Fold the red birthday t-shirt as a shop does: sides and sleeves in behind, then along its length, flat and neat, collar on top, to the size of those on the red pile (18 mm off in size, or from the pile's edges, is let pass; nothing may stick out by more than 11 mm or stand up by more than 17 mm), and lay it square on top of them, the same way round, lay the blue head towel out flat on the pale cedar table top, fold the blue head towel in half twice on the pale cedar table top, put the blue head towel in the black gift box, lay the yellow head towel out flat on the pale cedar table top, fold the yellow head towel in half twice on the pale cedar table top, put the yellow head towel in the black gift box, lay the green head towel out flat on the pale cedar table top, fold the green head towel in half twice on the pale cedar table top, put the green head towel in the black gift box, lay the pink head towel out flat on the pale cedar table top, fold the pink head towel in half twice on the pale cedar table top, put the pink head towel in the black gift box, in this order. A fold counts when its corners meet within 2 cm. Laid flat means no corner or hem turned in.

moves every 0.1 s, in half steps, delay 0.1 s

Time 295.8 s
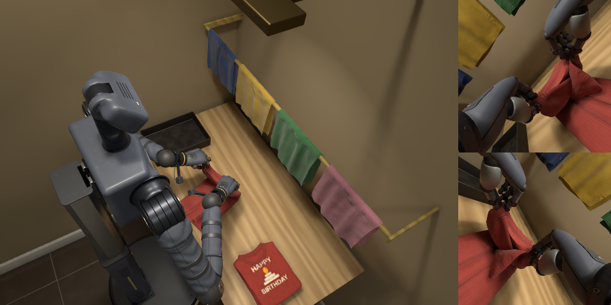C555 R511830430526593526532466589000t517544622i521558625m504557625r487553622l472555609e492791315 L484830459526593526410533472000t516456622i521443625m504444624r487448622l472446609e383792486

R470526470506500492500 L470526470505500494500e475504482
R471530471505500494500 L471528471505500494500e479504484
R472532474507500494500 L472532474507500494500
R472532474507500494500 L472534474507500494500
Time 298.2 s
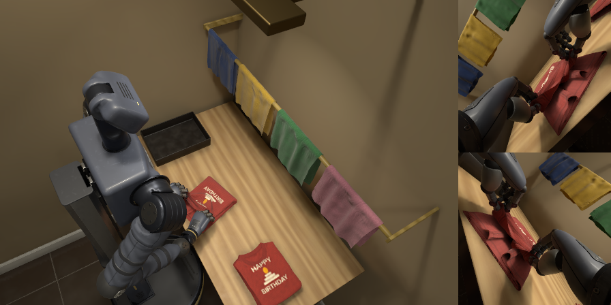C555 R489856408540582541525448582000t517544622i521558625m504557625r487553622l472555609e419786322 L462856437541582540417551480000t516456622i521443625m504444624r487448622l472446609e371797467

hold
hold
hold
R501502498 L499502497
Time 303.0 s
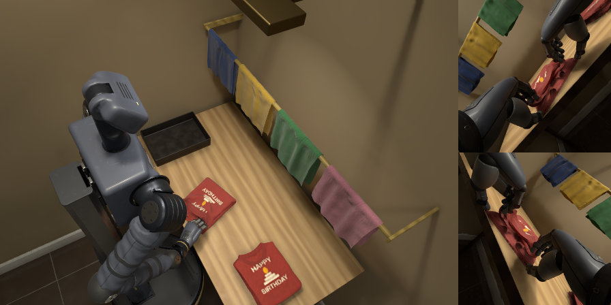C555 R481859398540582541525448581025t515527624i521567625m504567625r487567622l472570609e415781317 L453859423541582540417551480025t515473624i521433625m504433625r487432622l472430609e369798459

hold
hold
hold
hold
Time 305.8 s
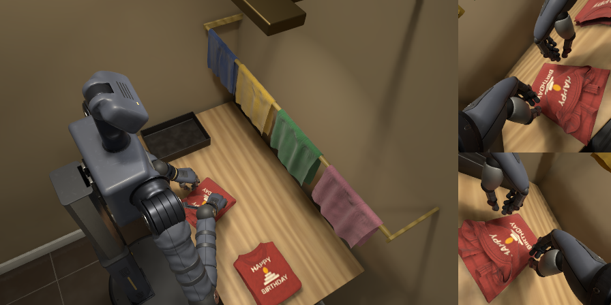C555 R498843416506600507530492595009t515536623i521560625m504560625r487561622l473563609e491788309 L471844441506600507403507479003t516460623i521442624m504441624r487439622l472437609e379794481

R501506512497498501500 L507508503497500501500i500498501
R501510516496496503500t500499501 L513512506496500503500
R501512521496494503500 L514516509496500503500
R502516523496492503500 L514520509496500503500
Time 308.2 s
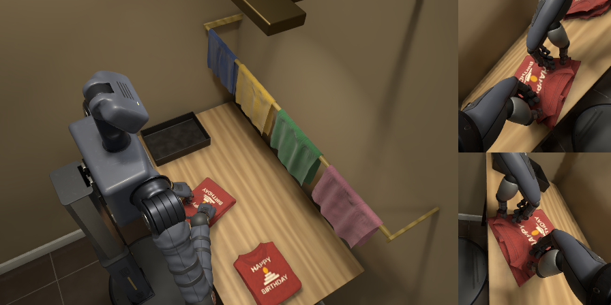C555 R485856408500600500518500598012t515533625i521560625m504561626r487561622l473563609e488788307 L462857429500600500402500479012t515467625i521440625m504439625r487439622l472437609e375796473

R483504479 L482504481
R482504481 L482502481
R481504480 L481502480
R481504480500498500500 L482502481e492500494
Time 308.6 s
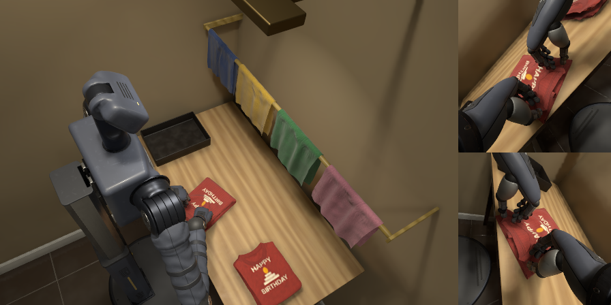C555 R482857404500600500518500598012t515533625i521560625m504561626r487561622l473563609e486787304 L459858425500600500402500479012t515467625i521440625m504439625r487439622l472437609e373796471

R481502480 L482502481e494500495
R482502481 L482502481
R482502481 L481502480
R484502482 L484502482
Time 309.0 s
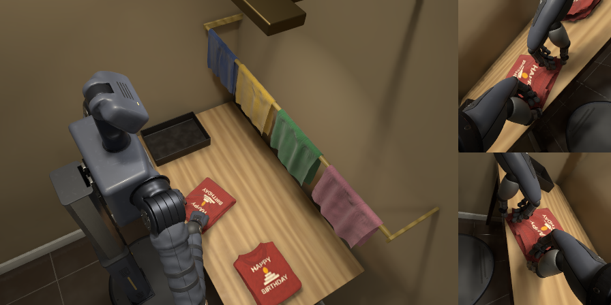C555 R478858400500600500517500598012t515533625i521560625m504561626r487561622l473563609e483785301 L455858421500600500402500479012t515467625i521440625m504439625r487439622l472437609e371796469

R487502485 L487502485
R490502489 L490500489
R494500493 L493500492
R497500496
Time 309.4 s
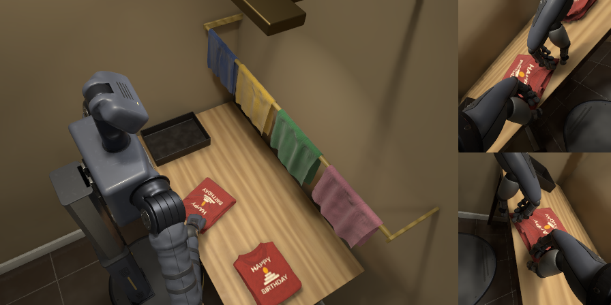C555 R475858397500600500517500599012t515533625i521560625m504561626r487561622l473563609e481783298 L452858418500600500402500479012t515467625i521440625m504439625r487439622l472437609e369796467

hold
hold
hold
hold
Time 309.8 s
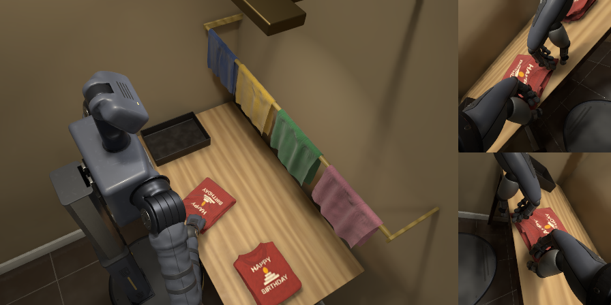C555 R475858397500600500517500598012t515533625i521560625m504561626r487561622l473563609e481783298 L452858418500600500402500479012t515467625i521440625m504439625r487439622l472437609e369796467

hold
hold
R498500499
hold
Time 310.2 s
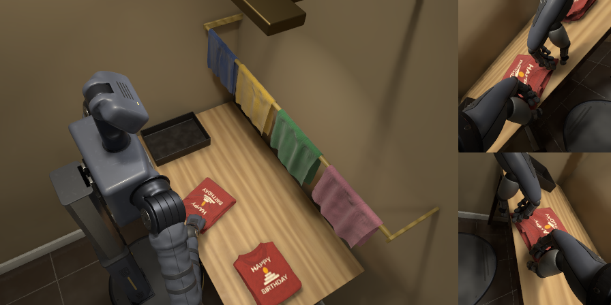C555 R475858397500600500517500598012t515533625i521560625m504561626r487561622l473563609e481783298 L452858418500600500402500479012t515467625i521440625m504439625r487439622l472437609e369796467

hold
hold
R500490500 L499492502
R503482499t500499500i500501501r500501500l500501500e512492497 L497482501t500501500i500499500m500499500r500499500l500499500
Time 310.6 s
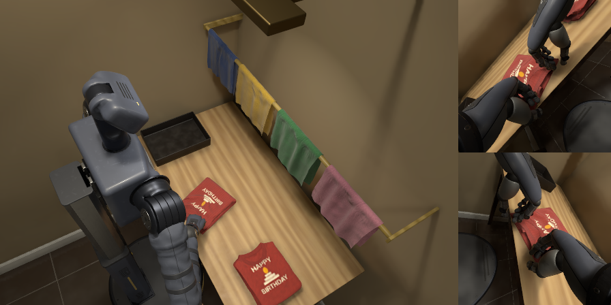C555 R475857397500600500517500598012t515533625i521560625m504561626r487561622l473563609e481783297 L452858418500600500402500479012t515467625i521440625m504439625r487439622l472437609e369796467

R504472497 L496470503
R505466498t500498500i500502500m500501500 L496464505t500502500i500498500
R506466501500502500500l500501500 L498464510t500501500i500499500r500499500
R511466505500504500500m500502500r500501500l500501500 L500468515t500501500i500499500m500499500r500499500l500499500
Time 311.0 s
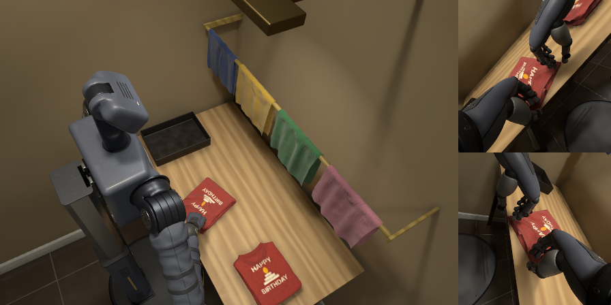C555 R476851396500600500518500598015t515532625i521562625m504562626r487562622l472564609e483780296 L451851419500600500402500479015t515468625i521438625m504438625r487438622l472436609e367794468

R517468510500504500500 L506470520500498500500
R526472514500504500500t500499500i500501500r500502500l500501500 L512472526t500501500i500499500m500498500r500499500l500498500e507498519
R535476521500504500500l500501500 L520474533500496500500t500501500e513498524
R544478525500504500500t500498500i500501500m500501500l500502500 L527478541t500502500i500498500r500498500
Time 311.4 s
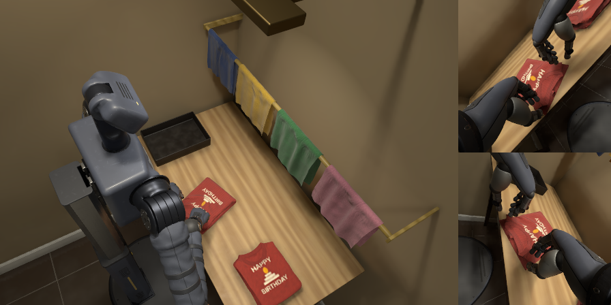C555 R480845399500600500521500598017t515531625i521563625m504563626r487564622l472565609e486780297 L453845423500600500403500478017t515469625i521437625m504437625r487437622l472434609e367794471

R552480531500506500500i500501500l500501500 L533482548500498500500i500499500
R555484534i500501500m500501500r500501500l500501500 L535484552500498500500i500499500m500499500l500499500
R552488535500504500500 L535488552500496500500
R547492533500504500500 L533492547
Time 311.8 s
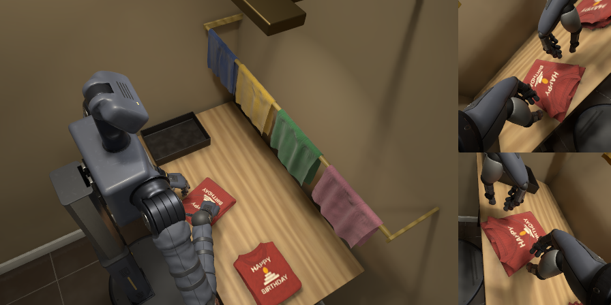C555 R492841406500600500524500597020t515529625i521564625m504564626r487565622l472567609e493783303 L461841435500600500403500475020t515471625i521436625m504436625r487435622l472433609e372793478

R537496524 L527496537
R527498517500502500500 L519498526
R515500509 L509500513
hold
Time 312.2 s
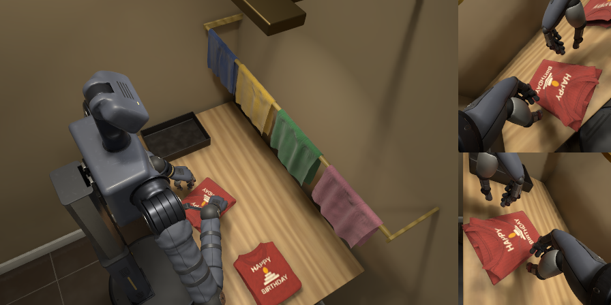C555 R498841411500600500526500597020t515529625i521564625m504564626r487565622l472567609e496784307 L465841441500600500403500475020t515471625i521436625m504436625r487435622l472433609e375792481

hold
hold
R495502497t500499500i500501500m500501500l500501500 L498502495501498498500t500501500i500499500m500499500r500499500
R489504495503502499500t500498500i500502500m500502500r500501500l500502500 L495504491502496496500t500502500i500498500l500499500
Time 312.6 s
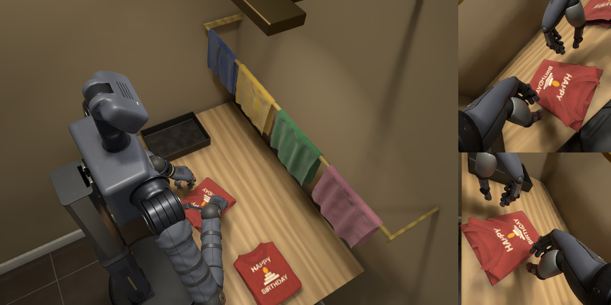C555 R498841410500600500526500597020t515529625i521564625m504564626r487565622l472567609e496784307 L465841441501600500403501474020t515471625i521436625m504435625r487435622l472433609e374792481

R484508492505504498500 L492508485503494495500m500499500r500499500e492504485
R479512488508504497500t500498500i500502500m500502500r500502500l500502500 L487512481503492495500t500502500i500498500m500498500r500498500l500498500
R473516487508504497500 L484516477503492493500
R472518485508506497500t500498500i500502500m500502500r500503500l500502500 L485518475504492491500t500502500i500498500m500497500r500497500l501497500
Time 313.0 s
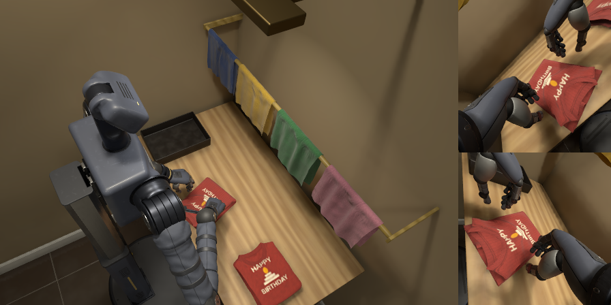C555 R494843408502600505529495596025t515527625i521567625m504567626r487567622l472569609e490784303 L463844437505600502405505469025t515473625i521433625m504433625r487433622l472431609e372793476

R473520487511506496500 L487520476504490491500
R475522486511506496500t500497500i500503500m500503500r500503500l500503500 L487520476504490491500t501503500i500497500m500498500r500498500l500497500
R479524488511506496500 L488522479504490491500i500498500
R482526492511508496500t501497500i500503500m500503500r500502500l500503500 L490524484503490488500t500503500i500498500m500498500r500498500l500498500
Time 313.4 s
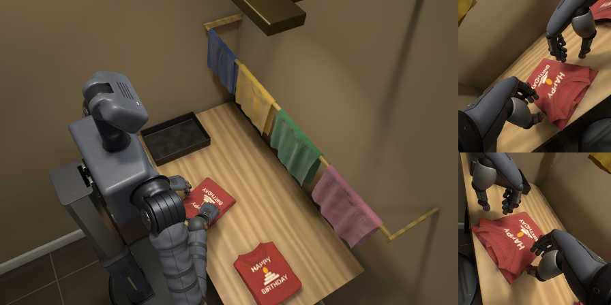C555 R489847406504599511532488594029t514525625i521569625m504569626r487570622l472572609e483784300 L461847433511599505408512464029t515475625i521431625m504431625r487431622l473428609e368794471

R485524493511508496500 L493526488503490488500
R488526492509506495500t500498500r501502500 L493526490504490491500t500502500i500498500m500498500r500498500l500498500
R491526496508506497500t500499500 L494526493503490493500
R495526497508504497500e468506503 L497526496503492493500m500499500
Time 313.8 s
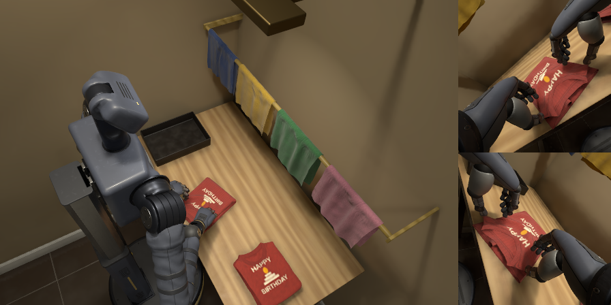C555 R486853405508598519537479591034t515522625i521571625m504571626r488572622l472574609e469785298 L459853430518598510412520456034t515478624i521429625m504429625r487428622l472426609e366795463

R499528497 L498528499
R500530500 L501528498
R500526500 L502526501
R500522500 L500522500
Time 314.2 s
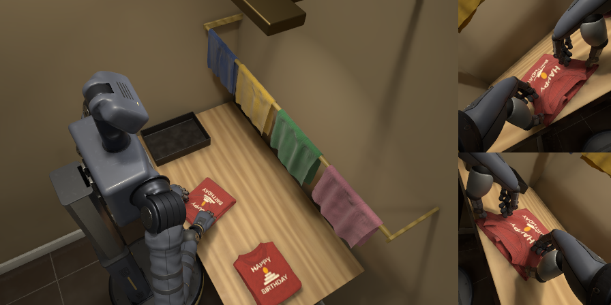C555 R486859405509597521537477590034t515522625i521571625m504571626r488572622l472574609e466787299 L459859430520597511414522455035t515478624i521428625m504428625r487428622l472426609e366796461

R500518500 L498518499
R500512500 L500512500
R500506500 L500506500
hold
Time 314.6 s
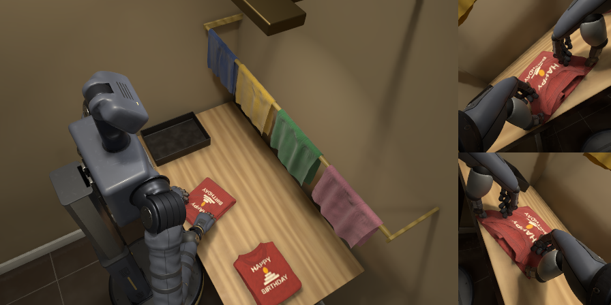C555 R486862405509597521537477590034t515522625i521571625m504571626r488572622l472574609e465787300 L459862430520597511414522455035t515478624i521428625m504428625r487428622l472426609e367796461

Rt500499500
hold
Rt500501500i500499500m500499500r500499500l500499500 Lt500498500r500503500l500503500
R501502498503502499500 L498500499502500496500t500493499i500503500m500501500r500506500l500506500
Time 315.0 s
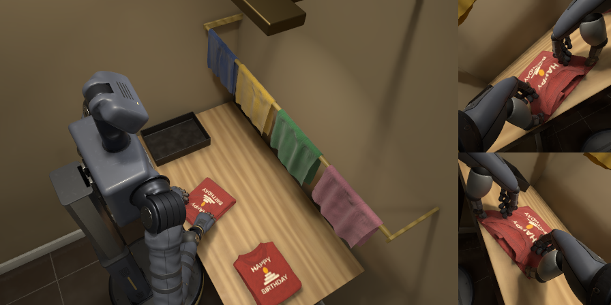C555 R486862405509597521537477590034t515522624i521571625m504571626r488572622l472574609e465788300 L459862430520597511413522455034t515478624i521428625m504428625r487428622l472426609e367796461

R500504496i499500500r500496500l500497500 L496500498503500495500t501488498i499506499m500503500e500498504
R498504495505500498500t500507499i500497500m500497499r500493500l500494500 L496500498503500495500t501483496i499509498m500505499
R498504495505500498500t501513497i500493498m500495498 L498500499503500495500t501486496i500508498m500505499r500502500l500503500
R500502496505500498500t501517496i500491498m500494498l501496500 L496502498503500495500t501490497i500507499m500505499r500503500l500503500
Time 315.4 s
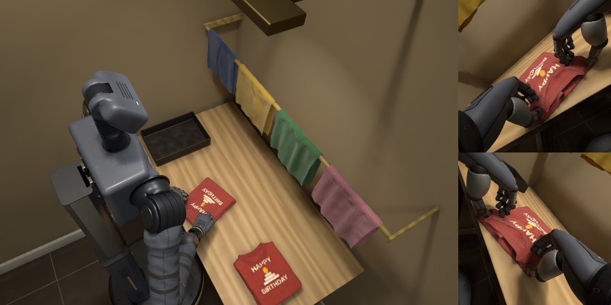C555 R486862404510597524537474589028t515527624i521569625m504569625r488567622l472569609e463787300 L459862430523596513414526456015t516464622i520435624m504432625r487434622l472432609e367796461

R499502497505500498500i499492498m500495499r500497500l501497500 L495502497503500495500r500503500l500503500
R499502497505500498500t501508498l500497500 L495500497503500495500t500496499i500504499m500503499r500503500l500503500
R498500495505500498500t500505499i500496500m500496500r500497500l500497500 L494500499503500495500t500496499i500504499m500503500r500503500l500503500
R498500495504500497500i500496500r500497500l500497500 L496500500503500495500t500495499i500505499m500503500
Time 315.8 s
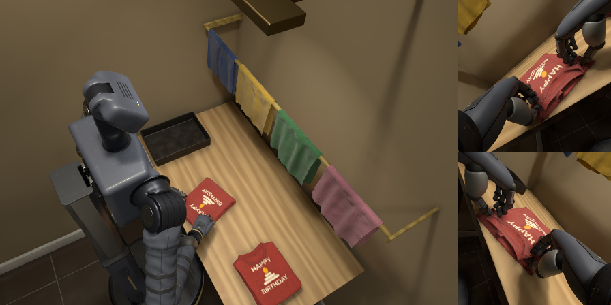C555 R486862403511595528537470588006t517541621i520561623m504564624r488563622l472565609e458787299 L458862429528595514416531456006t516459621i521439624m504436624r487438622l472436609e366796461

R500502496504500497500t500503499m500496499r500497500l500497500 L496502498503500495500
R499502497505500498500i500496499m500496499r500496500l500497500 L496502498503500495500t500495499i500505499m500503500r500502500l501502500
R500502496505502498500t500502500l500497500 L495500497503500495500t500494498i500506498m500503499r500503500l501503500
R498500495505502498500 L495500497503502495500m500503499
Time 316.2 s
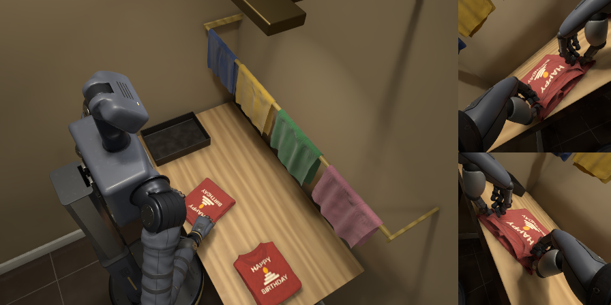C555 R486862403513594530537467587003t517542621i521559624m504561624r488559622l472561609e455786299 L457862429531594516417535457004t516458621i521439624m504438624r487440622l472438609e365795460

R497500496m500498500 L495502497502500496500t500494498i499507498m500503499l500502500
R498500499503500499500t499501500i500498500r500499500l500499500 L498500499501500498500
Rt499498501i500499501r500498500l500499500 L500500500
R501502498t499496501m500499500 Lt500493498r500501500
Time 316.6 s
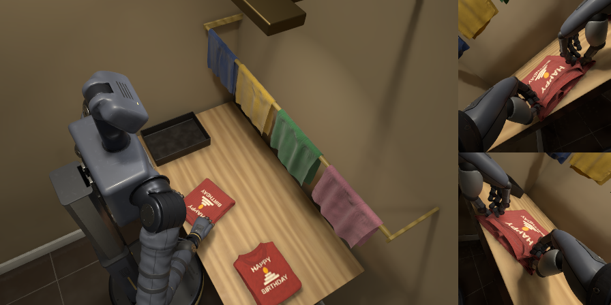C555 R485862402514593533537464586003t516541622i521559624m504560624r488558622l472559609e451786300 L457862429533593517418537457003t516458621i520440624m504440624r487442622l473440609e365795460

Rt499496501i500500501l500498500 Lt500494498l500501500
Rt499497501r500498499 Lt500495499i500506499
R500500500t499497501i500501500m500499500 Lt500497499i500505499m500502500
Lt500497499
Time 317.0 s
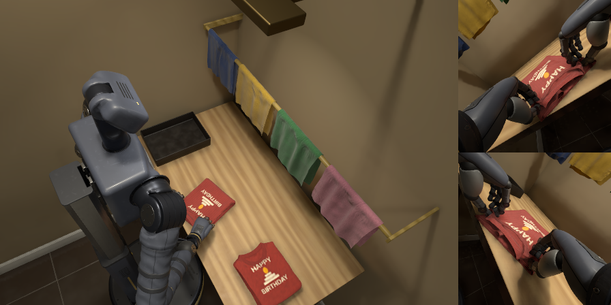C555 R485862402514593533537464586008t516537623i521559625m504560625r488555621l472557609e450786300 L457862429533593517418537457003t516458622i520440625m504440624r487443622l472441609e365795460

Rt500497501i500501500m500500501r499502500l500502500 Lt500499500i500503499m500501500r500499500l500499500
R502500501498500499500t500495501i500503500m500502500r499506501l500506500 Lt500506502i500499500m500498501r500496500l500495500
R500500500497498501500t500493501i500504500m500504500r500509500l500508500 L500500500499500502500t499510502i501497500m500496501r500493500l500493500
R499498497497498501500t499494501r500507500l500507500 L500498500498500504500t499510502i501496501l500494500
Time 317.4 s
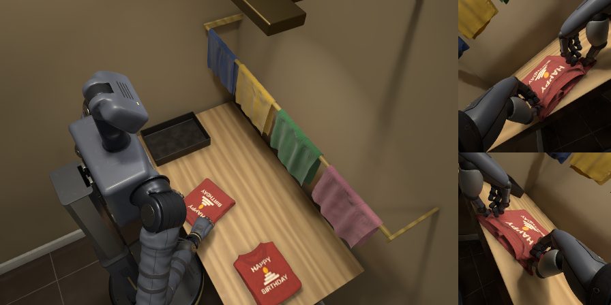C555 R485862402514594532537465586011t516535624i521561625m504561625r487559622l472561609e451786300 L457862429533593517417537457007t516462623i521440625m504439625r487441622l472439609e365795460

R500498496497500501500t499491501i500505500m500505500r500507500l500507500 L498496499497500505500t499510501i500494501m500495500r500494500l500494500
R497496496495500502500t499491501i500503500r500504500 L495496497497500505500t500505500i500497500m500498500r500497500l500497500
R496496494495500502500t499489500i500505500m500505500r500505500l500505500 L494494495497500505500t500506500i500495500m500495500r500495500l500495500
R495494491495500502500t500490500m500503500r500503500 L492494494497500505500t500502500i500498500m500498500r500498500l500498500
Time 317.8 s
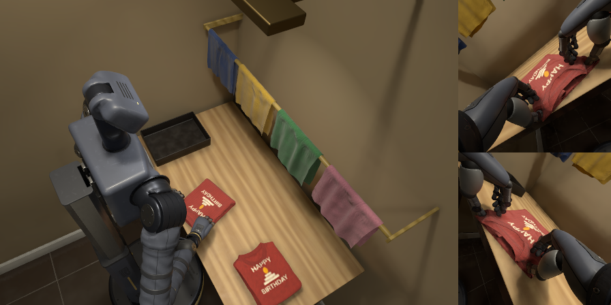C555 R485862401513595530537468587024t515528624i521566625m504566625r487567622l472569609e454785298 L456862428530594515416533457022t515472624i521435625m504435625r487434622l472432609e364795461

R485492484t500492500m500503500r500503500 L485492484497500505500t500503500i500497500m500496500r500497500l500496500
R474490479495498502500t500494500i500502500l500502500 L479490475497500505500t500502500i500498500r500498500
R471486478494498504500 L480484473497500505500
R477480483492498503500t501504500i500499500m500499500r500495500l500495500 L482480478497502507500
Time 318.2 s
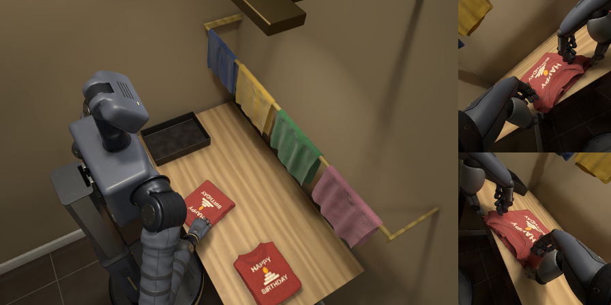C555 R481859397511596526537472589036t515518624i521570625m504570625r487570622l472572609e454782294 L452859424525596513415528456030t515476624i521431625m504430625r487430622l472428609e361794459

R487472490489496504500t501513499i500495500m500497500 L489472486495506511500
R497466496487494505500t500503500i500499500m500500501r500501500l501500500 L496466494493508515500
R502466501487492505500t500501500i500499500m500499500r500498500l501499500 L502466501494508513500
R503470504489494506500t500499501i500502500m500501500r500503500l500503500 L503470504495506511500t501499500i500501500r500501500l500501500
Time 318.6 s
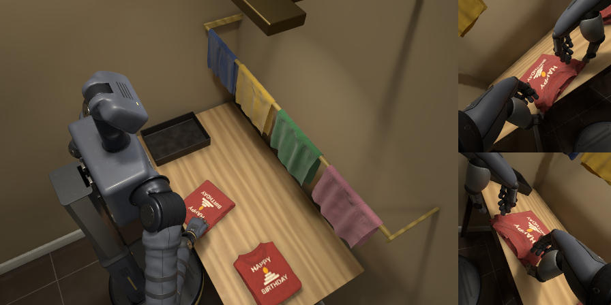C555 R479853395507598517534481592029t515524624i521568625m504569626r487568622l473569609e465779291 L450853422517598508411519459030t515476624i521431626m504430625r487430622l472428609e359792460

R506472505489496504500r500501500e556496502 L506474507496506509500m500501500
R509474509492496503500t500502500i500500501m500499500r500501500l500501500 L508474511497506507500t500498500i500502500m500502500r500502500l500502500
R514476513492496503500t500504499i500498500m500498500 L514476518497508507500t500495499i500502499e515504525
R521478516492496503500t500502500i500498500r500499500l500499500 L518478522498508508500t500498500i500502500m500502500r500502500l500502500e520506529
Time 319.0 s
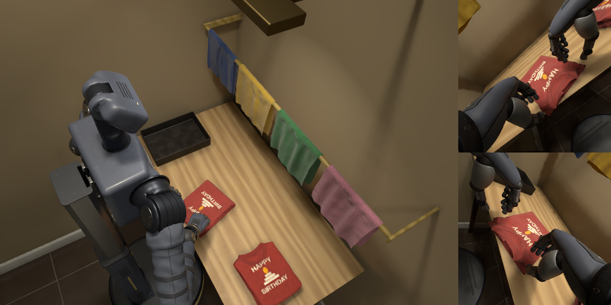C555 R480848396505599512532487594027t515526624i521568626m504568625r487568622l472570609e473778291 L451848423512599505408513463027t515474624i521432625m504431625r487431622l472429609e360792462

R527480522492496503500t500504499i500498499r500499500l500499500 L522480528498506508500t500496499i500503499
R530480525492496503500t500500501i500499500m500499500r500498500l500498500 L525480532497506507500t500500501i500501500m500502500r500502500l500502500
R533482529492498503500t500503500i500498500m500499500 L530482536497506507500t500497500i500501500
R537484530492498503500t500500501m500498500 L531484539497506507500t500500501m500502500l500502500
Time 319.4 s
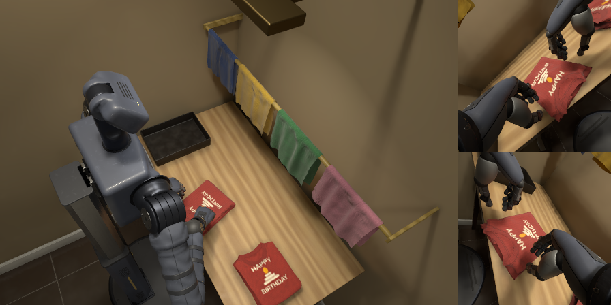C555 R487843402502600505529495596022t515528624i521566625m504566625r487566622l472568609e484781297 L457843430506600502406506468022t515471624i521434625m504434625r487434622l472431609e365793470

R537488530494496504500t500504499 L531488539497506507500t500497499i500501500
R535490529495496502500t500499500i500501500m501500500r500499500l500499500 L530492536499506506500t500501500i500501500r500501500
R528494524i501500500m500499500 L524494529500504504500
R519496516497500501500i501500500 L517496521498502504500
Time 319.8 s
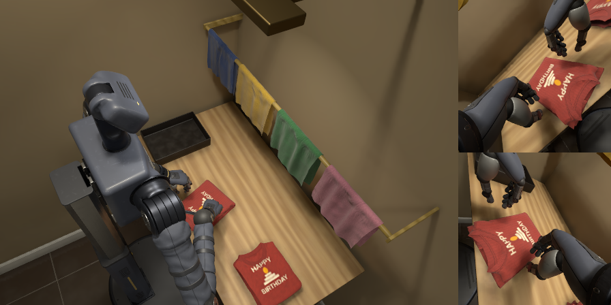C555 R494841408501600501527499596021t515530624i521565625m504565625r487565622l472567609e492784304 L463841438501600501404501471020t515470624i521435625m504435625r487435622l472433609e371793476

R510498507i500499500 L508498511
hold
R500500500500500500500
Rm500501500
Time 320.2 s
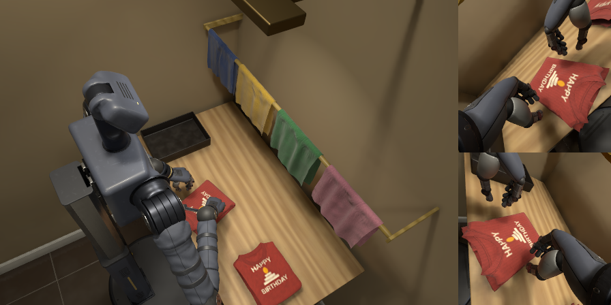C555 R495841409500600500527500596020t515529624i521564625m504564625r487565622l472567609e493784305 L464841439500600500404500472021t515471624i521435625m504435625r487435622l472433609e372793477

Ri500501500
Rt512505500i501510502m500504501r500501500
Rt536521493i502534499m500523505r499512503l499503500
Rt548539479i504557488m500556499r497538501l495518499
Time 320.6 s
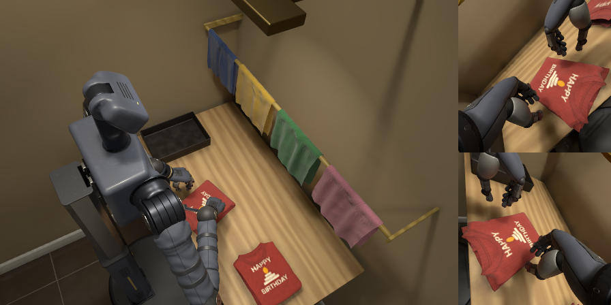C555 R495841409500600500527500596025t530534624i522577627m504572627r487568622l472568609e493784305 L464841439500600500404500472021t515471624i521435625m504435625r487435622l472433609e372793477

Rt538553463i504560476m500570486r496564487l490536491
Rt506557456i503542476m501558476r497560478l489546480
Ri502521483l492536479
Rt487520484i501509491m501512490l498519485
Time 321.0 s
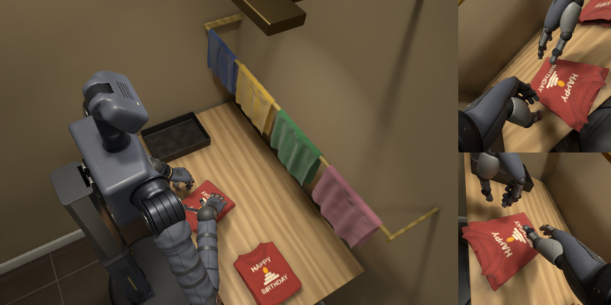C555 R495841409500600500527500596029t563598578i526638602m504646609r483637606l460616593e493784305 L464841439500600500404500472021t515471624i521435625m504435625r487435622l472433609e372793477

Rt492505498i500505495m500507493r499508492
Ri500503497m500505495l500502497
R496504503 L498500499
R493508506503502499500 L495500497500502500500i500499500r500499500
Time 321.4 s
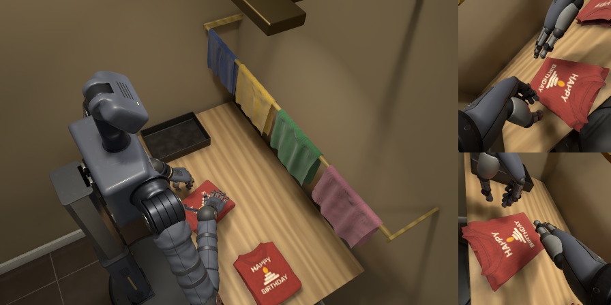C555 R495841409500600500527500596030t555603576i527643597m504653603r482645598l460622586e493785305 L463841439500600500404500472021t515471624i521435625m504435625r487435622l472433609e372793477

R489514510508504497500t500501499l500501499 L490498498
R485520513511506496500 L487496499500502500500t500501500m500499500l500499500
R483526517511508494500 L484496497500504500500
R483530518513508495500t501500499 L482498496t500501500i500499500r500499500
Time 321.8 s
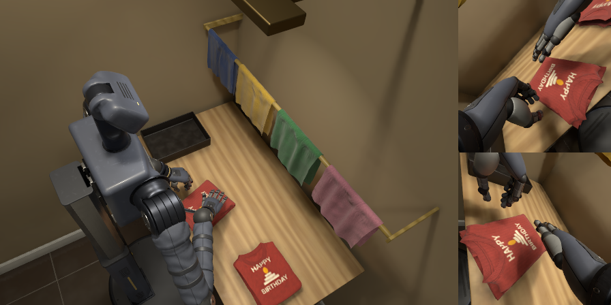C555 R492845412503600507531493595029t555604575i527644597m504653602r482645598l460623585e486788306 L461840439500600500403500474022t515472624i521435625m504434625r487434622l472432609e370792478

R483532518516508494500 L481498498500504500500t500501500e490488513
R485534517516508494500t500500499 L481498498500504500500t500501500m500499500l501499500
R486534516514508493500t499500500 L483498499500504500500
R487534514514510493500 L482498500t500501500i500499500m500499500r500499500
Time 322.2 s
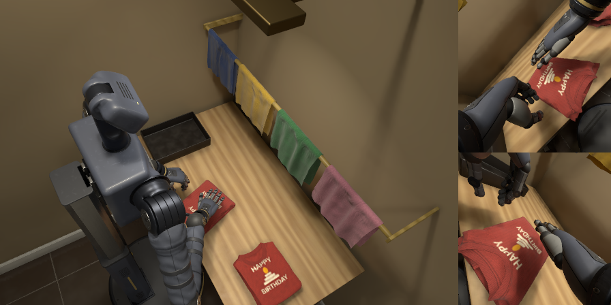C555 R490852415507598516535483592029t556604574i527644597m504653602r482645598l460623585e477791306 L457840438500600500403500476024t515473624i521434625m504434625r487433622l472431609e368790480

R487536514514510493500 L482498500500504500500l500499500
R490536513514508493500 L480498500500504500500t500502500i500499500m500499500r500499500
R492536512516508494500 L481500502500504500500l500499500
R496536509516510494500 L481500502500506500500t500502500i500498500m500498500r500498500l500498500
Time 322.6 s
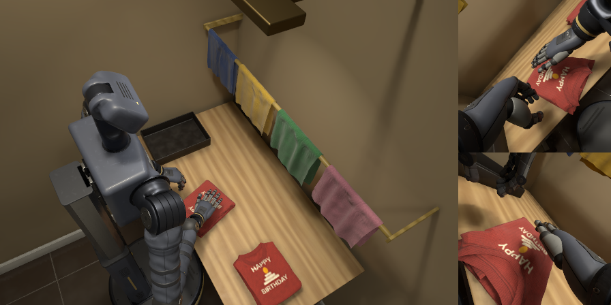C555 R487860419513595527541470586029t555604574i527644597m504653602r482645598l460623585e458795311 L453840438500600500402500479026t515474624i521433625m504433625r487432622l473430609e364787482

R498538510515512492500 L480500504500506500500
R499538511515510492500 L482500505500506500500t500501500m500498500l500498500
R500536509512508493500 L484500506500506500500
R504530506511508492500 L487500505500506500500t500501500i500499500r500499500
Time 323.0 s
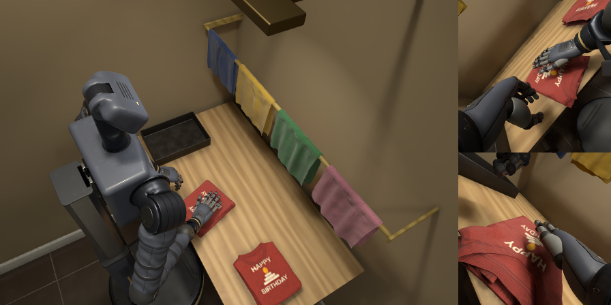C555 R487867421519591536545459580029t555604574i527644597m504653602r482645598l460623585e443796318 L450840439500600500401501483029t515475624i521431625m504431625r487430622l473428609e362784485

R505522504510508493500 L489500504
R503518504506506496500 L492500503500502500500
L495500502500502500500
hold
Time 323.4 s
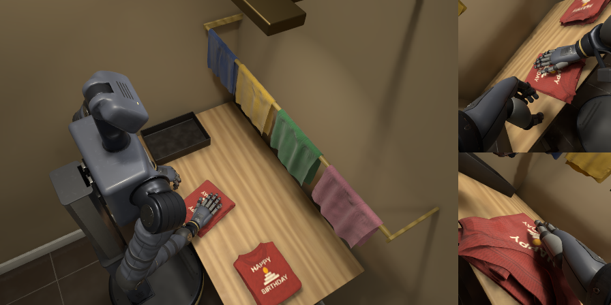C555 R488872423525588540547453575029t555604574i527644597m504653602r482645598l460623585e430796331 L447840440501600500401501486031t514476624i521430625m504430625r487429622l473428609e360781487

hold
hold
hold
R500502500
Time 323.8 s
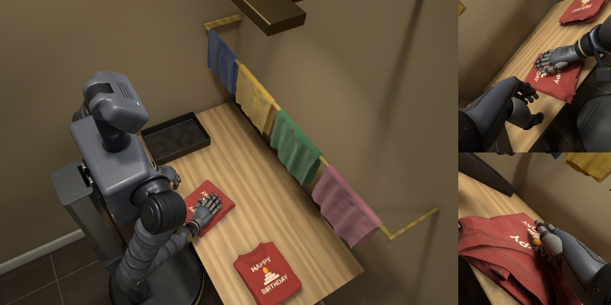C555 R488872422525588540547453575029t555604574i527644597m504653602r482645598l460623585e430796331 L447840440500600500401500486031t514476624i521430625m504430625r487429622l473428609e360781487

hold
R500504500
R500508500
R500510500
